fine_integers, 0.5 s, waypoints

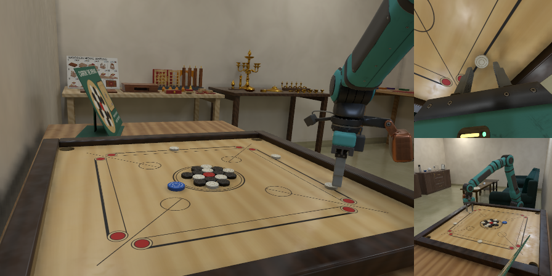R 685 -346 28, 0 1 -100, 73 -68 -1, 45. Base. Camera 107 215 289, 91 -34 -23, -33 -94 5
68480,-34574,2815,-28744,-12504,-49,4514,0,0,0

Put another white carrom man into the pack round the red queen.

68391,-34634,1396,-28782,-12510,-8,4514,-22,-2,-2
